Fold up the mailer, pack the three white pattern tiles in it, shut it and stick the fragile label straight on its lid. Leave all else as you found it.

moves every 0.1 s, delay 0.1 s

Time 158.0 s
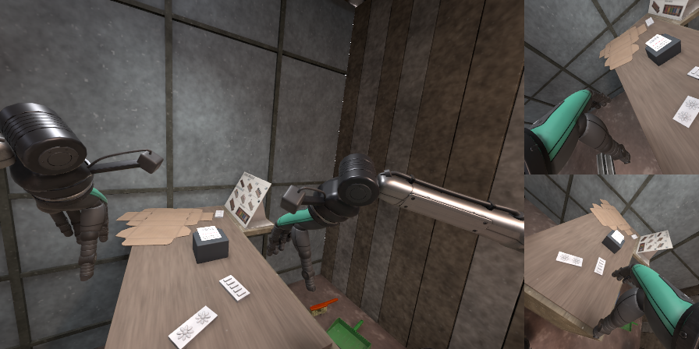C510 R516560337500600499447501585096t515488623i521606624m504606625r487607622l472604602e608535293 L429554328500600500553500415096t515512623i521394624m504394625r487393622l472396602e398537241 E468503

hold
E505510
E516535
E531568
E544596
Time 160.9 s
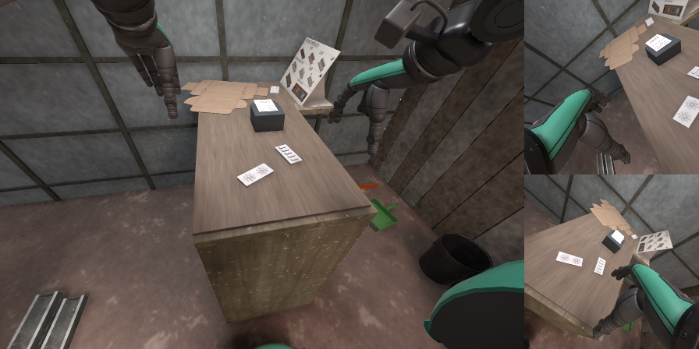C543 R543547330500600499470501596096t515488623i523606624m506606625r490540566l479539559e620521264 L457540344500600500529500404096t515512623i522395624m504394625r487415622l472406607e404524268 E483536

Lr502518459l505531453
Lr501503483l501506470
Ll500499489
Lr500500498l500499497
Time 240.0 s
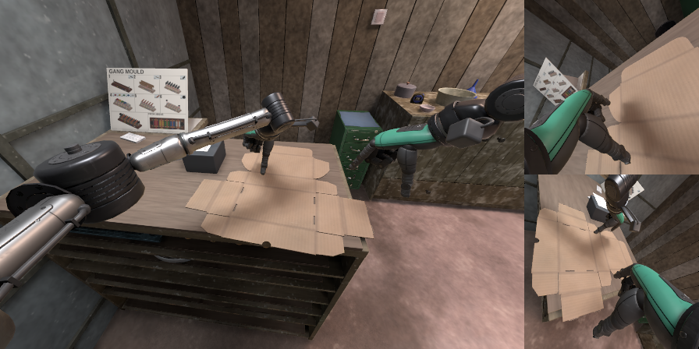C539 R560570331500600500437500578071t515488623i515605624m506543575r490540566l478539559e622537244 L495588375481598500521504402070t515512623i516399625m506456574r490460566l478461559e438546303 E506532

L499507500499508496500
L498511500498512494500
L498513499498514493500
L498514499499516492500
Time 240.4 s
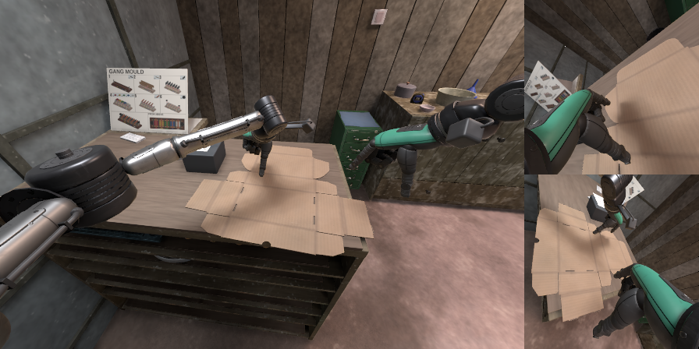C539 R560570331500600500437500578071t515488623i515605624m506543575r490540566l478539559e622537244 L495591375485599501511502401070t515512623i516399625m506456574r490460566l478461559e434548302 E506532

L499514499499516492500
L499513500499514492500
L499513500499511494500
L499513500499507496500
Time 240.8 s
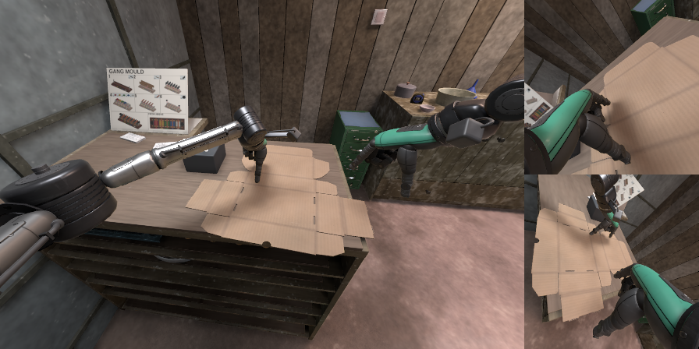C539 R560570331500600500437500578071t515488623i515605624m506543575r490540566l478539559e622537244 L495596375497600501490501401070t515512623i516399625m506456574r490460566l478461559e425553300 E506532

L500512500
L500509500500499499500
L499505499500497500500i500495498
L497505498499494501500
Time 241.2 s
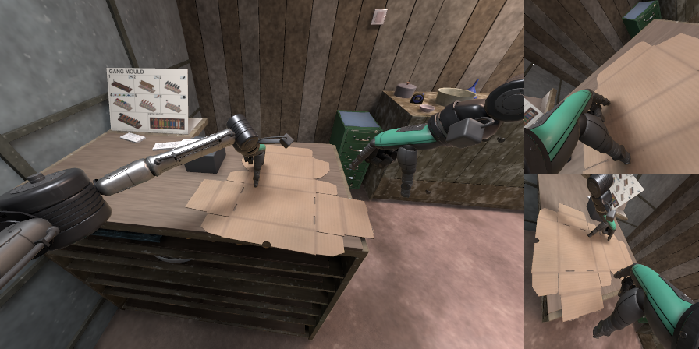C539 R560570331501600500437500578071t515488623i515605624m506543575r490540566l478539559e622537244 L495601375500600501484501401070t515513623i515399625m506456574r490460566l478461559e423555299 E506532

L496505498499492501500i499494498e500498500
L494504497499490500500t501500500
L493504496500489500500i498495498
L495504496500491501500t502501500
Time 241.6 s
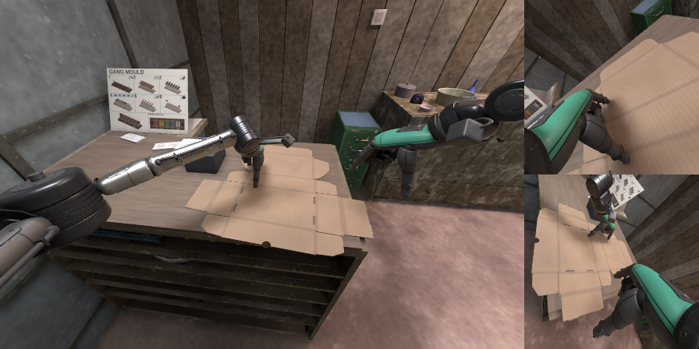C539 R560570331500600500437500578071t515488623i515605624m506543575r490540566l478539559e622537244 L494601375500600500493500400071t514511623i515394623m506456574r490460566l478461559e423555299 E506532

L497504497500493501500t502502500i500499500
L499504498i500502501
Lt502503499
L500504498t502504499i501503501
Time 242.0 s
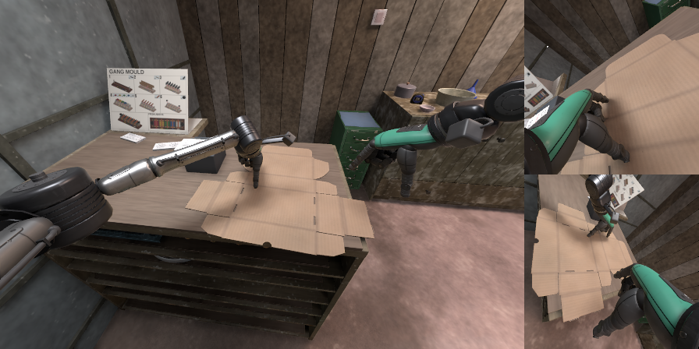C539 R560570331500600500437500578071t515488623i515605624m506543575r490540566l478539559e622537244 L492601374500600500503500400071t515510624i515392623m506456574r490460566l478461559e423555299 E506532

hold
Li501503501
hold
Li500503501
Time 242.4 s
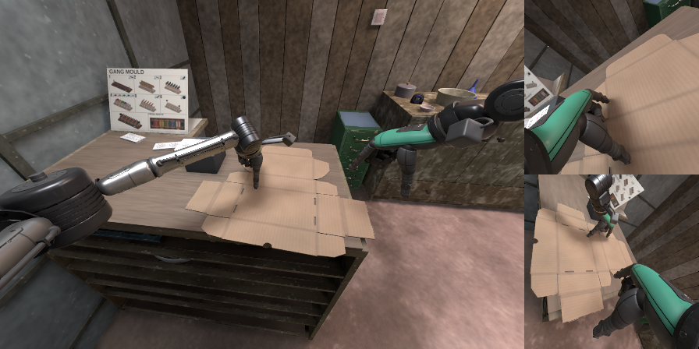C539 R560570331501600500437500578071t515488623i515605624m506543575r490540566l478539559e622537244 L492601374500600500503500400072t515513623i515394623m506456574r490460566l478461559e423555299 E506532

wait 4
Li500503501
hold
hold
Lt501501500i500504501
Li500505501
Lt501500500i500506502
Li500507502
Li500508502
Li500508502
Li500508502
Lt501499500i500509502
Li501509502
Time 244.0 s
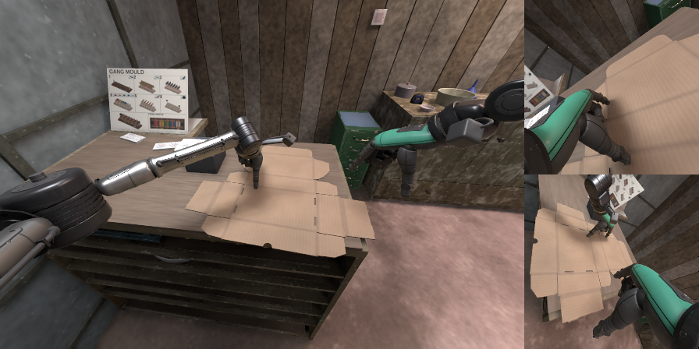C539 R560570331501600500437500578071t515488623i515605624m506543575r490540566l478539559e622537244 L492601374500600501503501400071t515513623i515398624m506456574r490460566l478461559e423555299 E506532

Li501510502
Lt501498500
L500505498499499501500
L501506498499499504500t501497500i501509502
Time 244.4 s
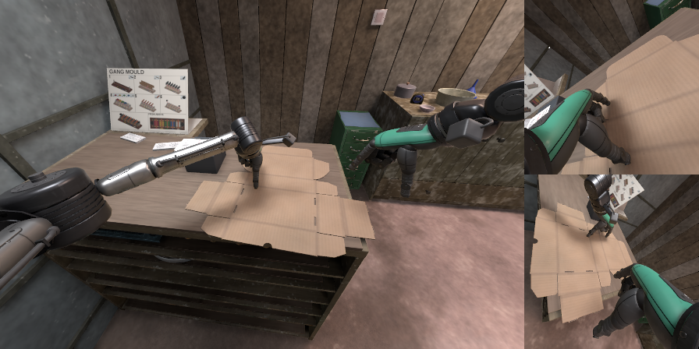C539 R560570331501600500437500578071t515488623i515605624m506543575r490540566l478539559e622537244 L492601374500600501503501400070t515513622i515400625m506456574r490460566l478461559e423555299 E506532

L502506499499499508500t503496501
L502508499500500513500t503495501
L502509498500499515500t502495502
L501510498500497512500
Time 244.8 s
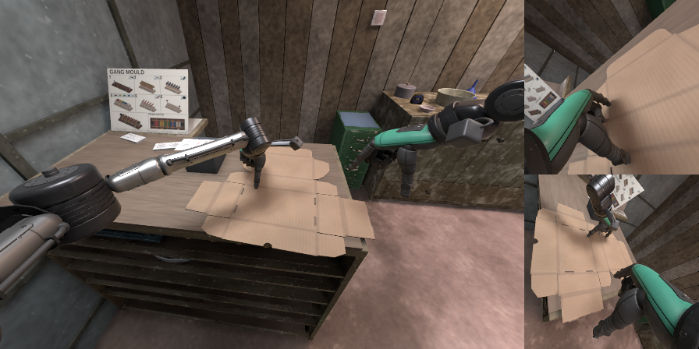C539 R560570331501600500437500578071t515488623i515605624m506543575r490540566l478539559e622537245 L493601374488599502503502400068t515512622i516403626m506456574r490460566l478461559e427554301 E506532

L499511498501494509500
L496511496501492505500
L494511495500490502500t505497500
L494511495500489501500t506498500
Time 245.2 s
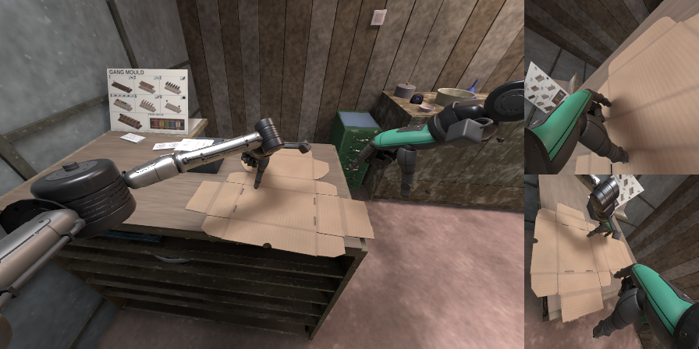C539 R560570331500600500437500578071t515488623i515605624m506543575r490540566l478539559e622537244 L492600374478598500511503401064t512510623i516404626m506456574r490460566l478461559e433553302 E506532

L494511495501490501500
L495511496501491501500t508500501
L495512497500492501500t510501501i498505501
L497512497t510501500
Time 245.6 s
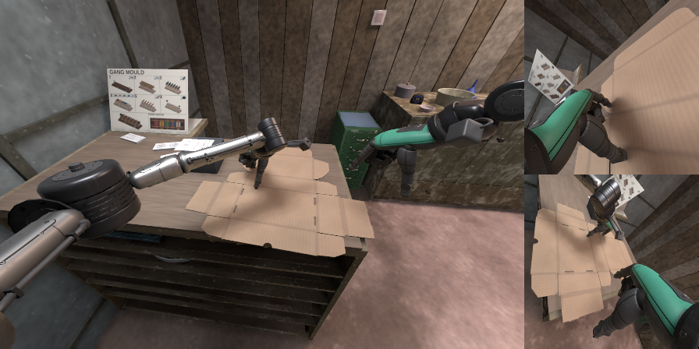C539 R560570331500600500437500578071t515488623i515605624m506543575r490540566l478539559e622537245 L491600372479598498523503403061t511507623i516405626m506456574r490460566l478461559e435553302 E506532

Lt511502500i499503501
Lt511502500i499502500
hold
Li499501500
Li499500500
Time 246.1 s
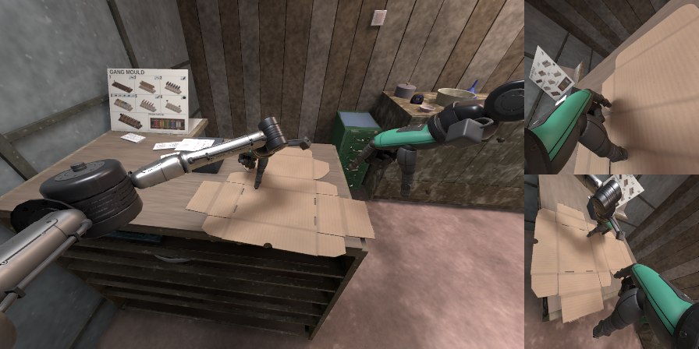C539 R560570331501600500437500578071t515488623i515605624m506543575r490540566l478539559e622537245 L491600372479598497525502403061t512507623i515405626m506456574r490460566l478461559e436553302 E506532

Lt510502500
Li500499500
hold
Lt509502500i500498500
hold
Li501497499
L499511498i501497499
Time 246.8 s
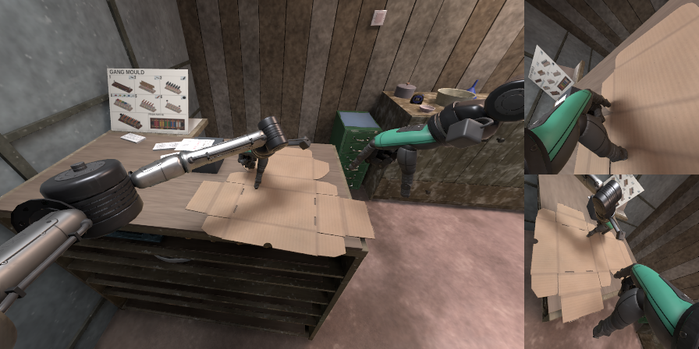C539 R560570331501600500437500578071t515488623i515605624m506543575r490540566l478539559e622537244 L491600372479598496525501403061t512506623i514403626m506456574r490460566l478461559e436553302 E506532

Li501495498
Li501492498
Li501491497
Lt508502500i501491497
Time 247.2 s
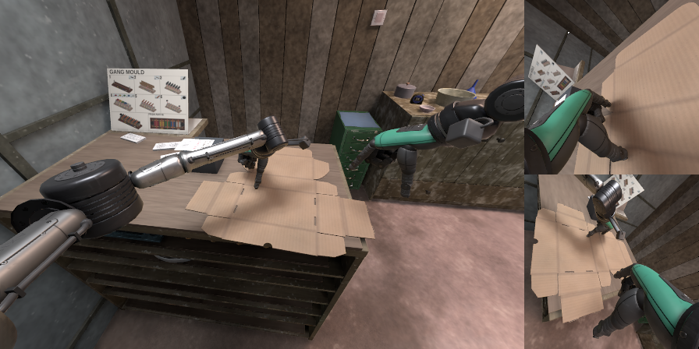C539 R560570331501600500437500578071t515488623i515605624m506543575r490540566l478539559e622537244 L491600372479598496525501403062t513506623i515402626m506456574r490460566l478461559e436553302 E506532

Li500494498
Li500496499
Li499497499
Lt507502500
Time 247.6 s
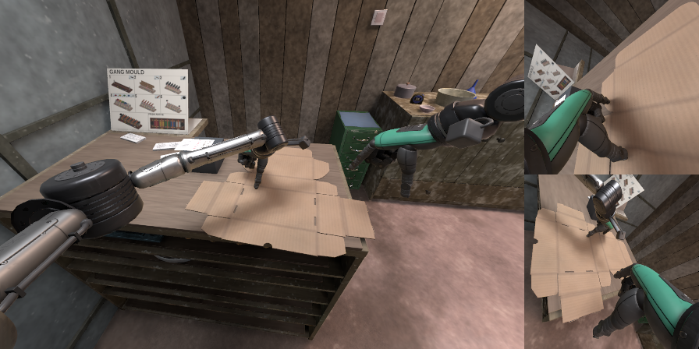C539 R560570331501600500437500578071t515488623i515605624m506543575r490540566l478539559e622537244 L491600372479598495525501403066t513507623i516395624m506456574r490460566l478461559e436553302 E506532

hold
hold
Lt506502499
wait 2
Lt506501500
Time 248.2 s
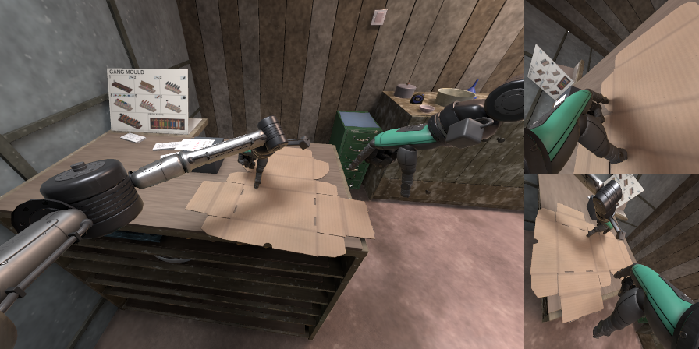C539 R560570331501600500437500578071t515488623i515605624m506543575r490540566l478539559e622537244 L491601372479598495525501403067t512507622i515394623m506456574r490460566l478461559e436553302 E506532

Rt500508501i500497501
R497502501t500514502i500492502 L499506498
R494504502500499500500t500514499i500489501 L499501498e498496501
R489507503t500512494i500487499 L499493499t506502500e497494501
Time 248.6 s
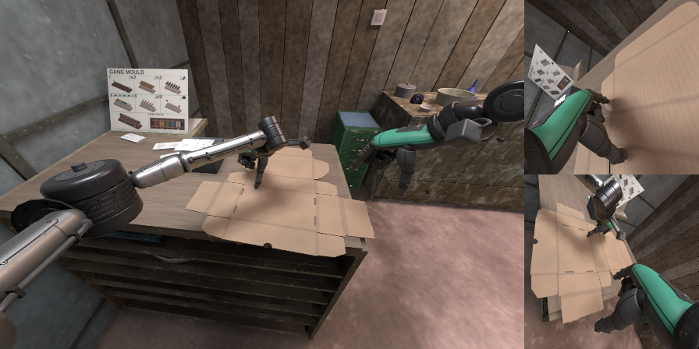C539 R559570331500600500437500578058t515498624i515599625m506543575r490540566l478539559e622537244 L491600372479598495526501403066t513506622i515394623m506456574r490460566l478461559e436553302 E506532

R486509503500498500500t500512486i500489493 L499486499503502501500t503491503i500503501
R483511503t501511485i500488486 L499483499502505500500t499487500i500509502
R482511503500498500500t501510489i501489485 L498486499501509499500t498484493i500511502
R481512503500498500500t500505495i501490490 L497492499500514498500t499489488i500512500
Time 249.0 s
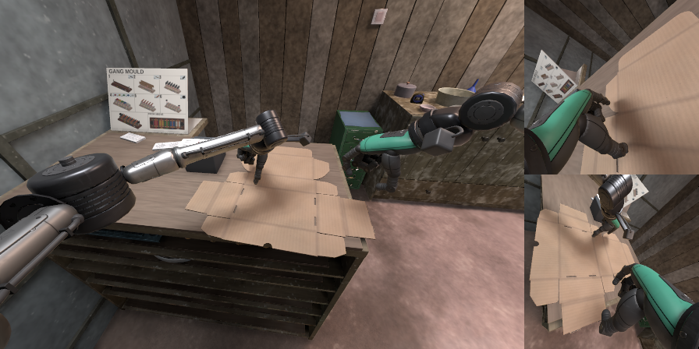C539 R553574332501600500435500576033t516514610i515581615m506543575r490540566l478539559e621538248 L490595371478598498521503402053t516496624i515401625m506456574r490460566l478461559e433551302 E506532

R481512503500498500500t500504498i500497496 L496497498499517497500t500490485i500511493
R482511503500498500500t500503499i500498499 L495500498499518497500t500496491i500511488
R482511503500498500500t500501499i500498499 L495500498499519497500t500496494i501511484
R482512503t500503499i501495498m500500498r500500499l501500499 L496500498499519497500t500498499i500502501
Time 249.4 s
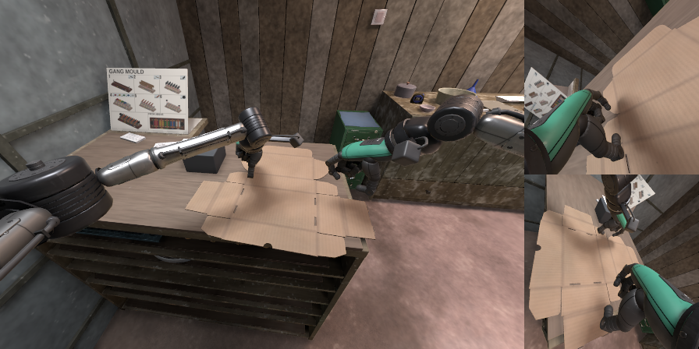C539 R546579333501600500433501574024t516520607i516575608m506543575r490540566l478539559e619540253 L489594371482598502497502400033t516485608i515418616m506456574r490460566l478461559e425551300 E506532

R482512503500498500500t500499500i500499500m500500499r499500500l501500500 L496500498500518497500t500493498i500503504m500500498r500499498l501500499e478499492
R482511503t500503499i500496499m500500499r500500499l500500499 L495501498500518497500t500500499i501503494m499500500r500499500l501500500
R482511503500498500500t501500501i500501501m500500501r500500501l500500501 L495500498499519497500t500498499i500504495m500500499r500500499
R482512503500498501500t500501500i500498500r500501500 L495500498499519497500t500495499i500505497m500500497r500500497l500500498
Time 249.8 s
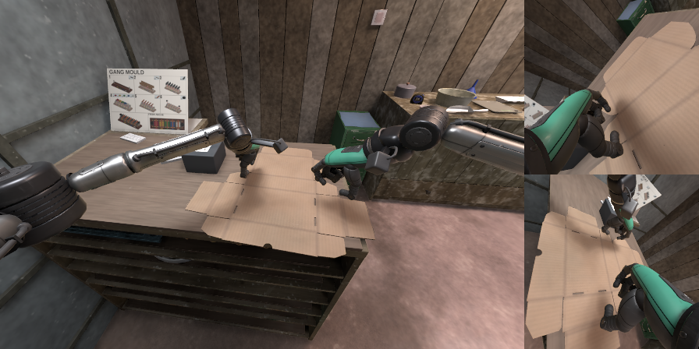C539 R538584335501600499431501572020t516522606i517571607m506543573r490540565l479539559e615542258 L487594370487599506470502405026t516481606i516424611m506456573r490459566l479460559e416551297 E506532

R482511503501498501500t500499501i500502501r500500501 L496500498499519497500t500502500i500499497m500500501r500500501l500500501
R482511503501498500500 L496501499499518497500t500501500i500499499m500500501r500500501l500500501
R482511503500498500500e491501512 L496501499499518497500t500498500i500501499m500500499r500500499l500500499
R482512503500498500500 L495500499499519497500t500501500i500498500m500500501r500500501l500500501
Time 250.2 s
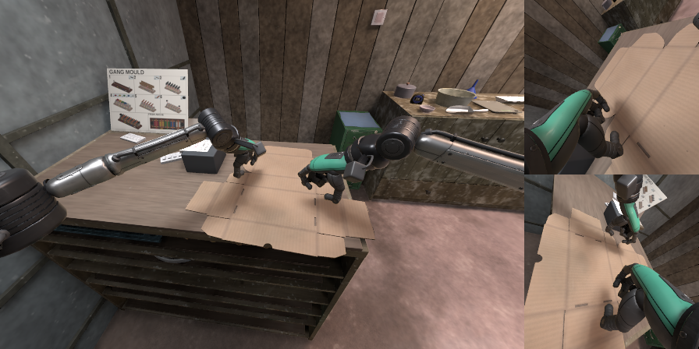C539 R530589336500600500429500570021t516521607i517572608m506543574r490540566l479539560e612544263 L486595370492599508446502416026t516481606i516424610m506456573r490460566l479461559e409552294 E506532

R482511504500498500500 L495500498499519497500t500503501i500499498
R482511503500498500500 L495500498499519497500
R482510503500498500500 L495500499499518497500t500502500
R483511503 L495500499499519497500
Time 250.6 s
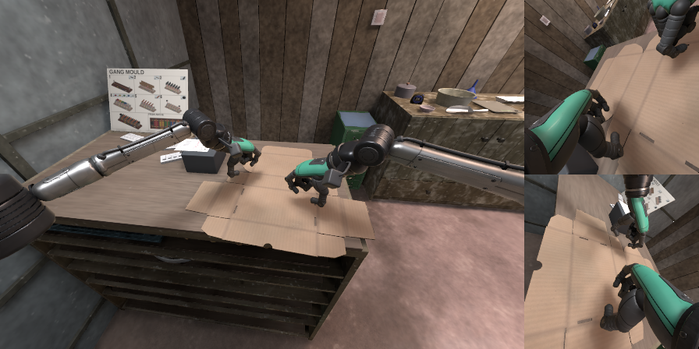C539 R523593337500600499427501568021t516521607i517573608m506543574r490540567l479539560e608545268 L484594369499600508425504434028t516483607i516423608m506457574r490460566l479461560e406553292 E506532

R485510503501498500500 L494500499499519497500
R489507502 L493501500499519497500
R493504501 L492501502499519497500e504501502
R496502500 L491501502499519497500
